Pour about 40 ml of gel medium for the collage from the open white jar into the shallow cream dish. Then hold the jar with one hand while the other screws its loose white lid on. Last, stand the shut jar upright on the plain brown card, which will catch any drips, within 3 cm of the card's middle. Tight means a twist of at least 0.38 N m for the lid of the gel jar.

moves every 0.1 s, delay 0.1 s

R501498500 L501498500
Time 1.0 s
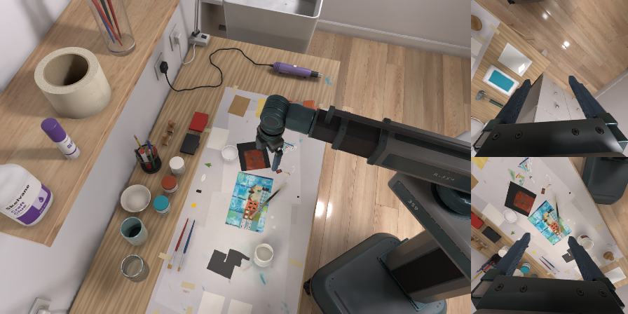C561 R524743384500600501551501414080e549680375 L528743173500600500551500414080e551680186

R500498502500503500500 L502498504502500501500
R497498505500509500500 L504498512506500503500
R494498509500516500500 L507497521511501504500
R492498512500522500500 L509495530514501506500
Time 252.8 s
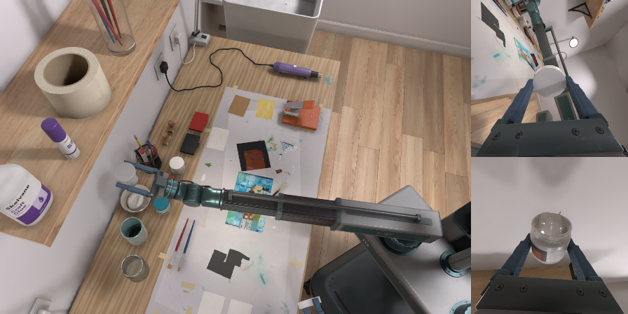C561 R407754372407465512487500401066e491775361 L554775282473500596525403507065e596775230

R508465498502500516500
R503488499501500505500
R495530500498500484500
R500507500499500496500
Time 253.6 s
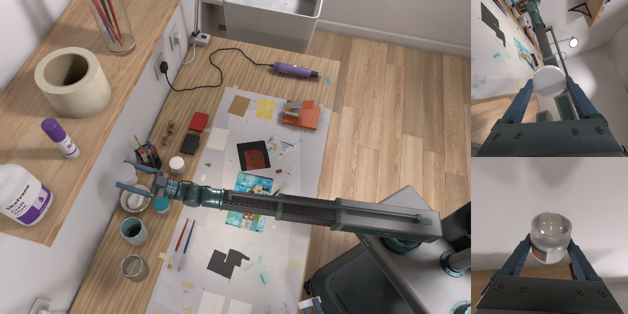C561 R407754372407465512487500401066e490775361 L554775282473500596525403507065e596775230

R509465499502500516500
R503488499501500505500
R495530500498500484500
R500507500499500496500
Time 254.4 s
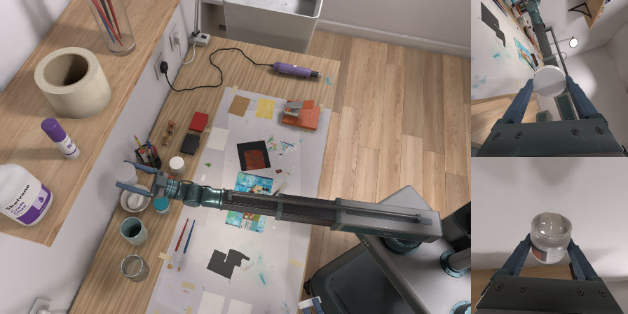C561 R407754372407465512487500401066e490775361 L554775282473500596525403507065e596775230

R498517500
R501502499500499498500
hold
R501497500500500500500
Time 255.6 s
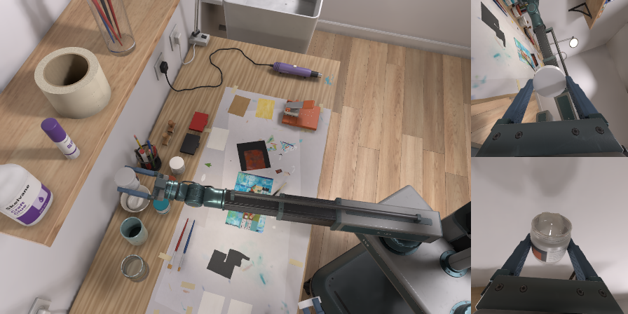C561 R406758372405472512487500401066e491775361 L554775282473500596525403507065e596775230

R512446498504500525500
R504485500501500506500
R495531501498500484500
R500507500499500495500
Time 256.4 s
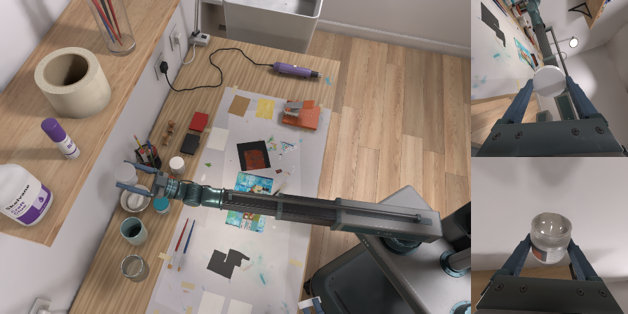C561 R407754372407465512487500401066e491775361 L554775282473500596525403507065e596775230

R508465499502500516500
R503488500501500505500
R495530501498500484500
R500507500499500496500
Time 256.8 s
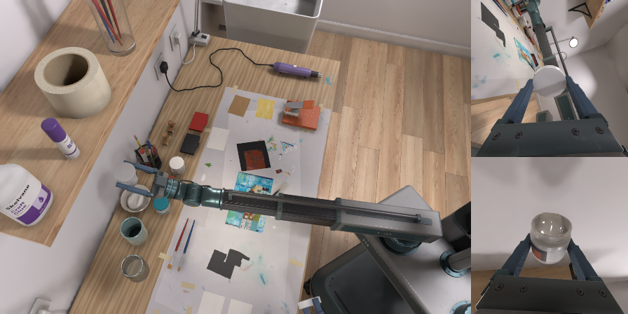C561 R407754372407465512487500401066e491775361 L554775282473500596525403507065e596775230

R509465498502500516500
R503488499501500505500
R495530501498500484500
R500507500500500496500
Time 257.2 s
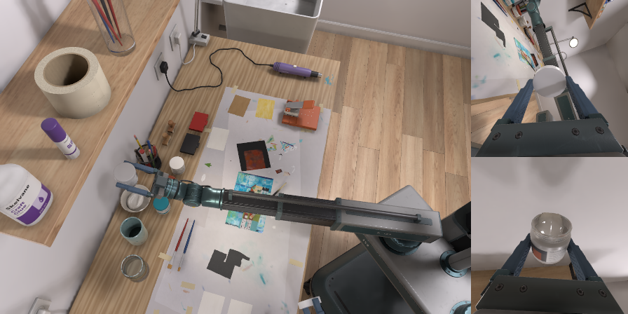C561 R407754372407465512487500401066e491775361 L554775282473500596525403507065e596775230

R509465499502500516500
R503488499501500505500
R495530501498500484500
R500507500499500496500
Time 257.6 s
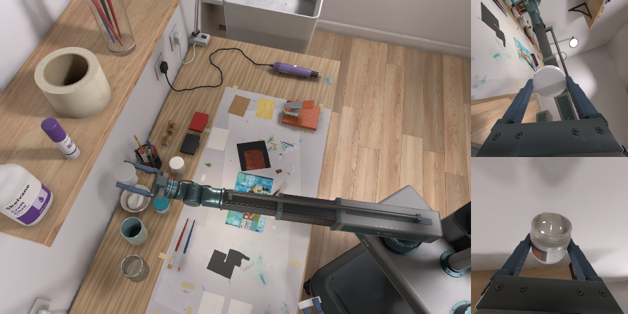C561 R407754372407465512487501401066e491775361 L554775282473500596525403507065e596775230

R508465499502500516500
R503488499501500505500
R495530500498500484500
R500506500499500496500
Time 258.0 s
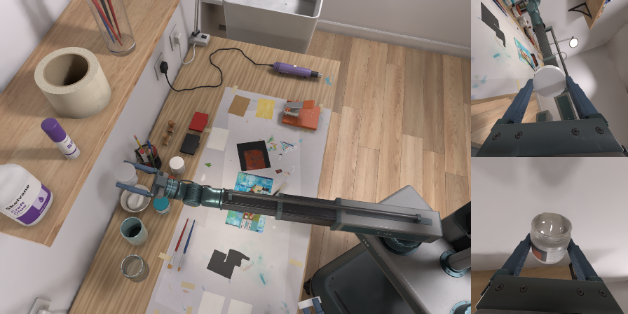C561 R407754372407465512487500401066e491775361 L554775282473500596525403507065e596775230

R508465499502500516500
R503488500501500504500
R495530501498500484500
R500506500499500496500
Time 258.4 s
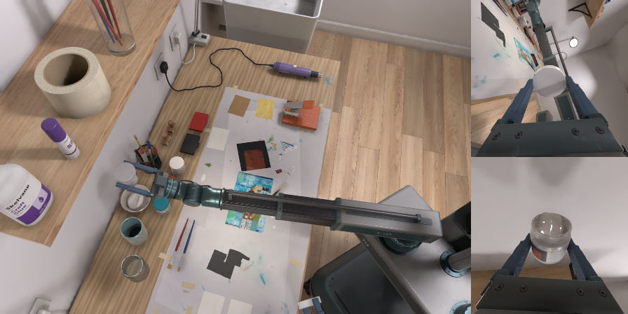C561 R407754372407465512487500401066e491775361 L554775282473500596525403507065e596775230

R509465498502500516500
R503488499501500504500
R495531500498500484500
R500507500499500496500
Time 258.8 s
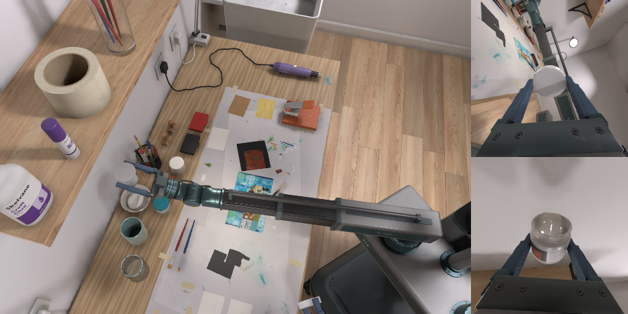C561 R407754372407465512487500401066e491775361 L554775282473500596525403507065e596775230

R509465499502500516500
R503488500501500505500
R495530501498500484500
R500506500499500496500
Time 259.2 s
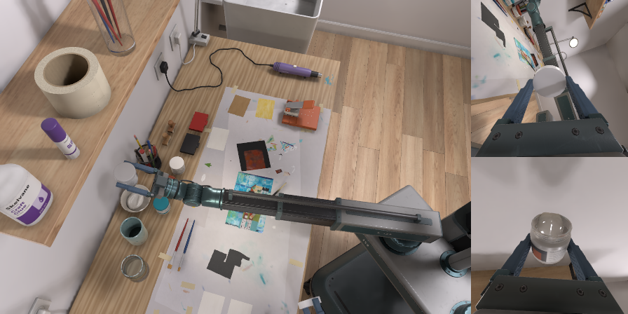C561 R407754372407465512487500401066e491775361 L554775282473500596525403507065e596775230

R508465499502500516500
R503488499501500505500
R495530500498500484500
R500507500500500495500
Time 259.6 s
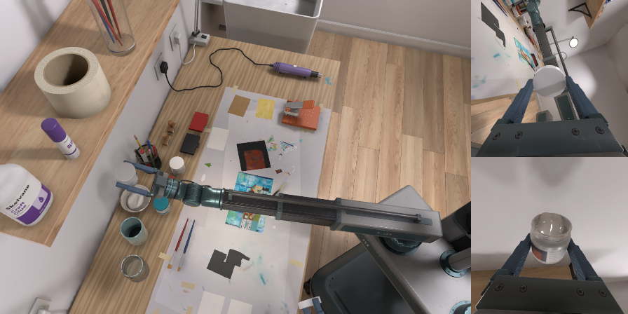C561 R407754372407465512487500401066e491775361 L554775282473500596525403507065e596775230

R508465499502500516500
R503488500500500505500
R495530500498500484500
R500506500500500496500
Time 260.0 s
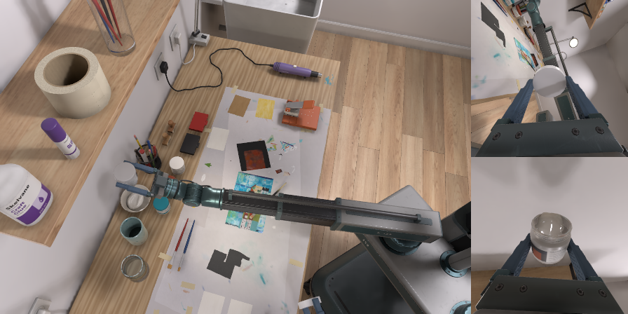C561 R407754372407465512487500401066e491775361 L554775282473500596525403507065e596775230

R509465499502500516500
R503488500500500505500
R495530500498500484500
R500507499500500495500
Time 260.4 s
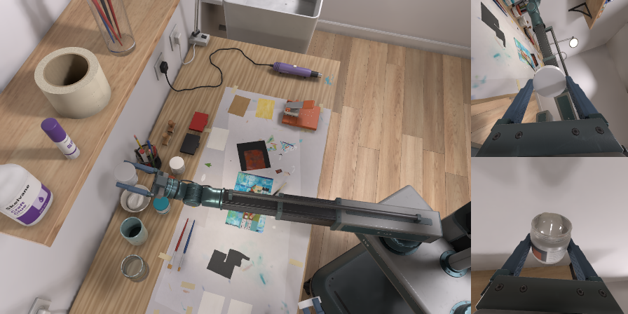C561 R407754372407465512487500401066e490775361 L554775282473500596525403507065e596775230

R509465499502500516500
R503488500500500505500
R495530501498500484500
R500507500500500496500
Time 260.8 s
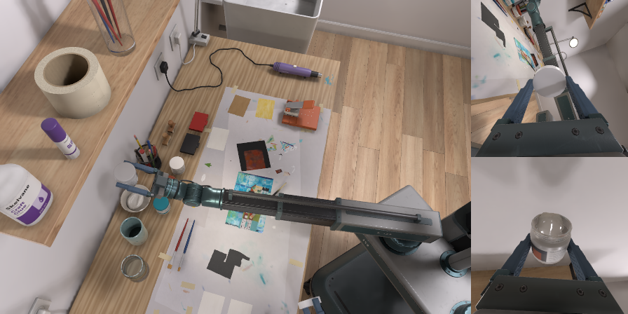C561 R407754372407465512487500401066e491775361 L554775282473500596525403507065e596775230

R508465499502500516500
R503488499501500505500
R495530500498500484500
R500506500499500496500
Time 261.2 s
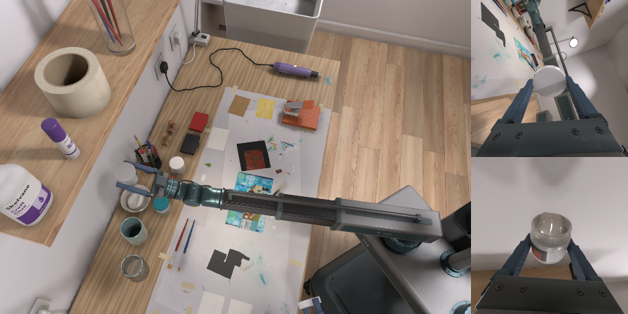C561 R407754372407465512487500401066e491775361 L554775282473500596525403507065e596775230

R508464499502500517500
R504485499501500506500
R495531500498500483500
R495537501498500481500
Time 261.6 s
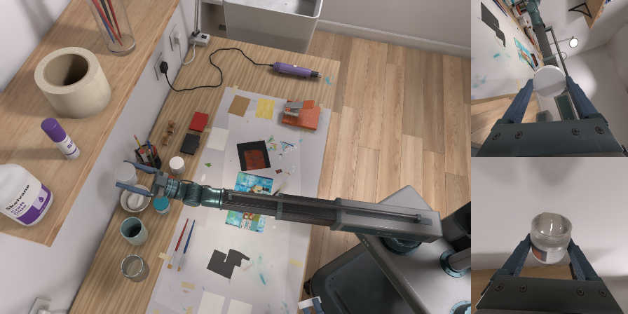C561 R407754372407465512487500401066e491775361 L554775282473500596525403507065e596775230

R498517500499500491500
hold
hold
hold
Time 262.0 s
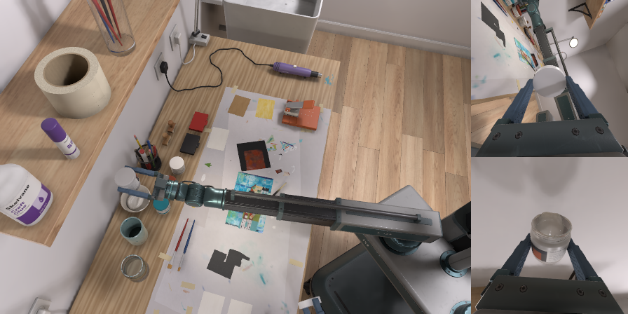C561 R406759372405473512487500401066e491775361 L554775282473500596525403507065e596775230

hold
hold
R507466499502500515500
R512446499503500525500
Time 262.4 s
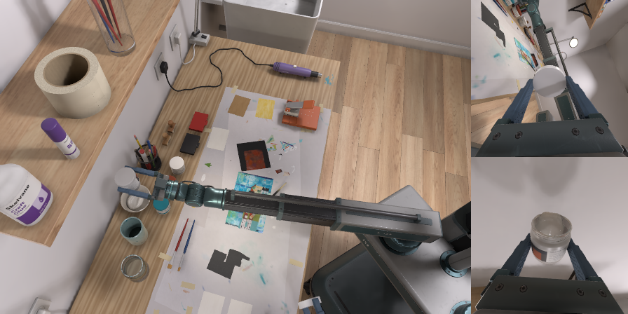C561 R407754372407466512487500401066e491775361 L554775282473500596525403507065e596775230

R504485500501500506500
R495531501498500484500
R500507500499500496500
R508465499502500516500
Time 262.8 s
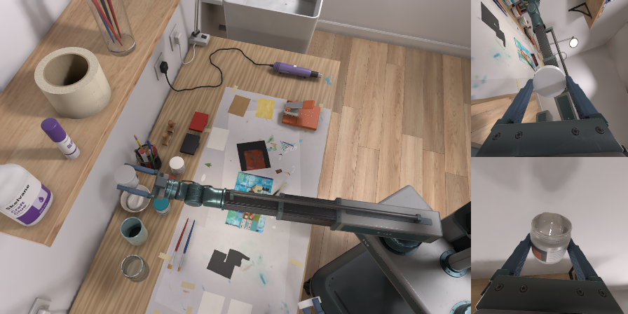C561 R407753372407464512487500401066e491775361 L554775282473500596525403507065e596775230

R503488499501500505500
R495530500498500484500
R500506500499500496500
R508465499502500516500
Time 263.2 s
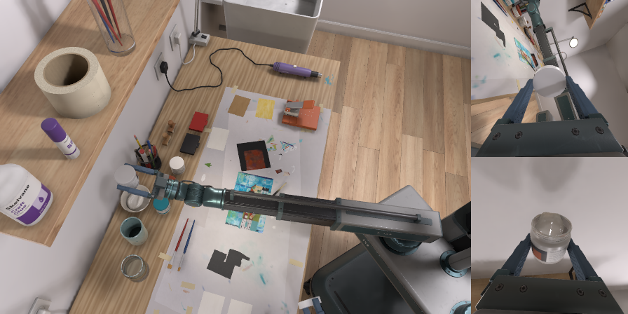C561 R407753372407464512487500401066e491775361 L554775282473500596525403507065e596775230

R503488500501500504500
R495531501498500484500
R500507500499500496500
R509465498502500516500
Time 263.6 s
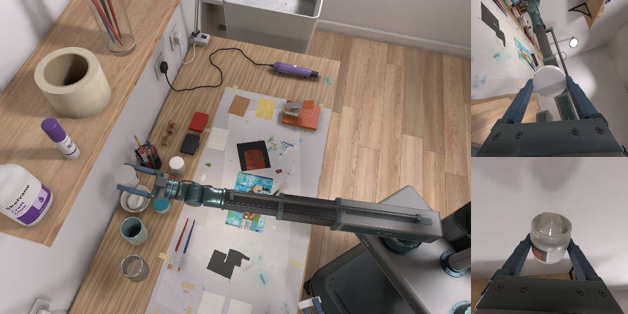C561 R407754372407465512487500401066e491775361 L554775282473500596525403507065e596775230

R503488499501500505500
R495530501498500484500
R500506500500500496500
R509465499502500516500
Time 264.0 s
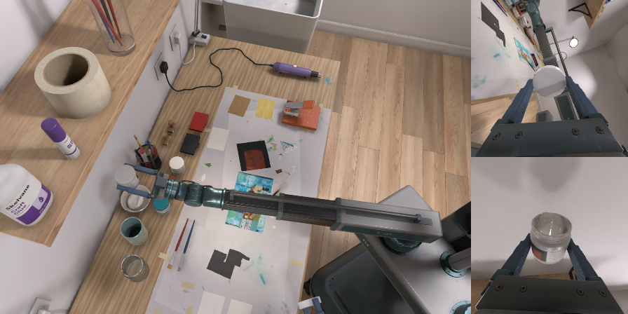C561 R407753372407464512487500401066e491775361 L554775282473500596525403507065e596775230

R503488499501500505500
R495530500498500484500
R500507500499500496500
R508465499502500516500
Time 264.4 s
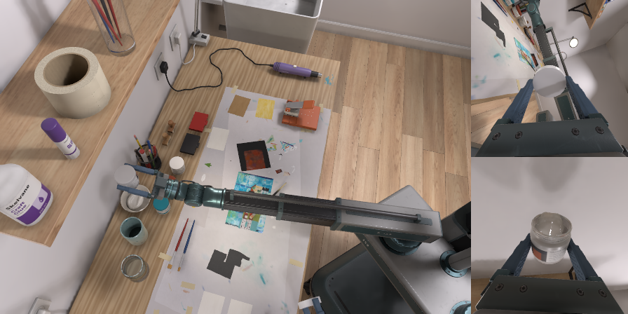C561 R407753372407464512487500401066e491775361 L554775282473500596525403507065e596775230

R503488500501500505500
R495530501498500484500
R500507500499500496500
R508465499502500516500
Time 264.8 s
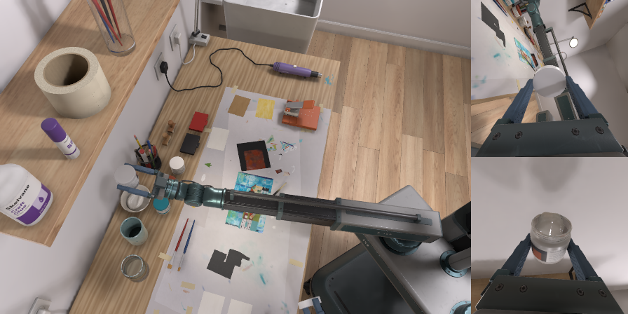C561 R407753372407464512487500401066e491775361 L554775282473500596525403507065e596775230

R503488499501500505500
R495530500498500484500
R500507500499500495500
R509465499502500516500
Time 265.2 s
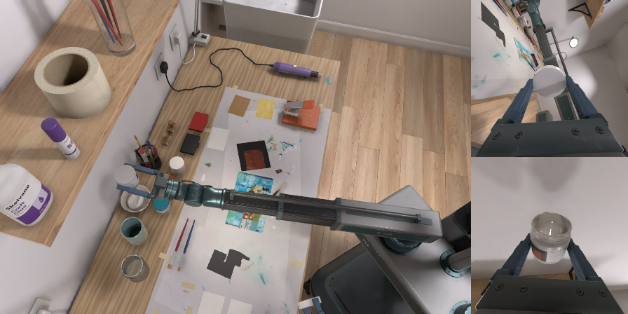C561 R407754372407465512487500401066e491775361 L554775282473500596525403507065e596775230

R503488500501500505500
R495530500498500484500
R500506500499500496500
R509465499502500516500
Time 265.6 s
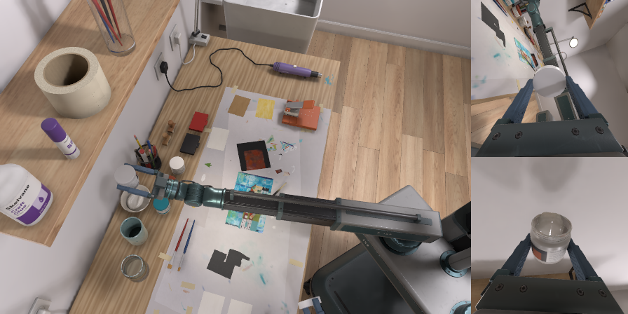C561 R407753372407464512487500401066e491775361 L554775282473500596525403507065e596775230

R503488500501500504500
R495530500498500484500
R500506500499500496500
R508465499502500516500
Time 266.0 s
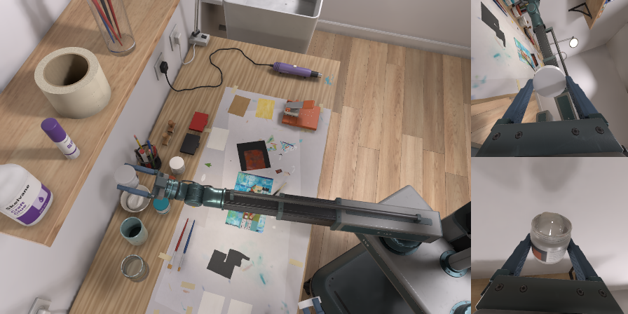C561 R407753372407464512488500401066e491775361 L554775282473500596525403507065e596775230

R503488500501500504500
R495530500498500484500
R500506499499500496500
R508465498502500516500
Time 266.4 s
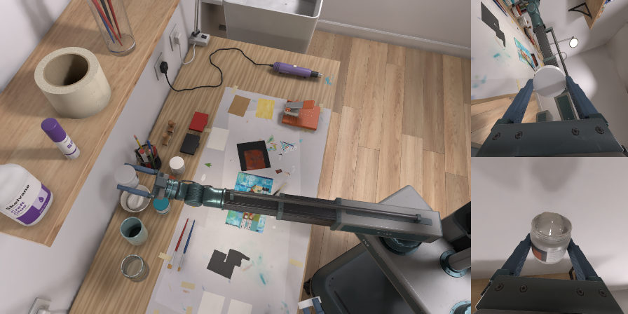C561 R407753372407464512487500401066e491775361 L554775282473500596525403507065e596775230

R503488500501500504500
R495531501498500484500
R500507500500500496500
R509465499502500516500
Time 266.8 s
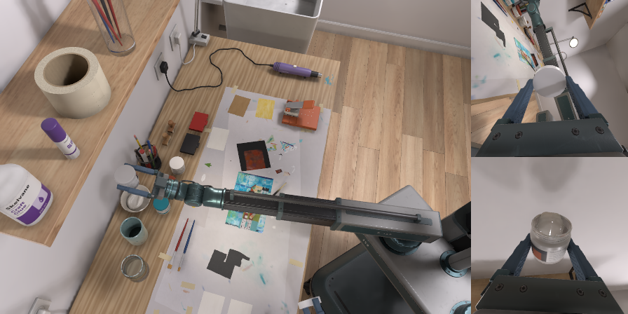C561 R407753372407464512488500401066e491775361 L554775282473500596525403507065e596775230

R503488500501500505500
R495530501498500484500
R500506500499500496500
R509465498502500516500
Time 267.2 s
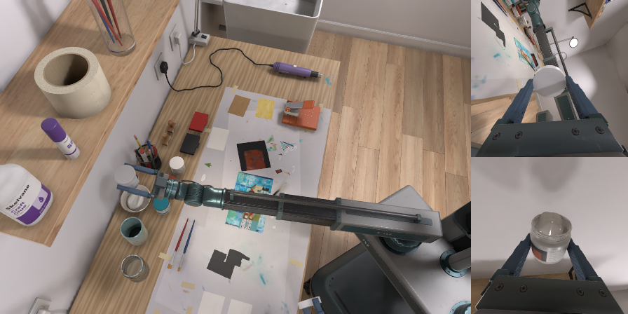C561 R407753372407464512488500401066e491775361 L554775282473500596525403507065e596775230

R503488499501500505500
R495530500498500484500
R500507500499500496500
R508465499502500516500
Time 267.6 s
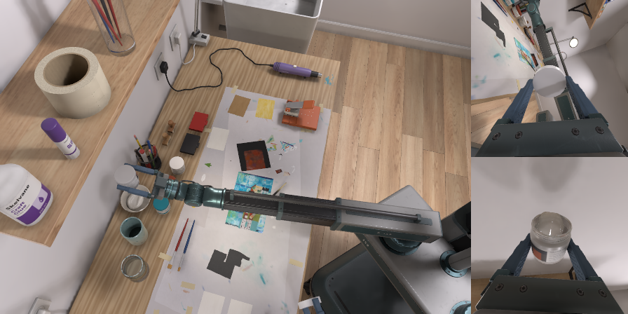C561 R407753372407464512488500401066e491775361 L554775282473500596525403507065e596775230

R503488500501500505500
R495530501498500484500
R500507500499500495500
R508465499502500517500
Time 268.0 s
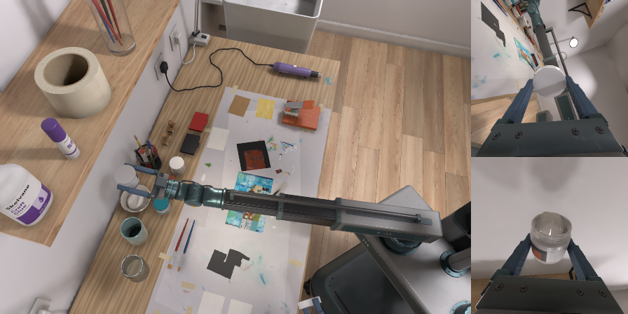C561 R407754372407464512488500401066e491775361 L554775282473500596525403507065e596775230

R504485499501500506500
R495531500498500484500
R495536500498500481500
R498517500499500491500
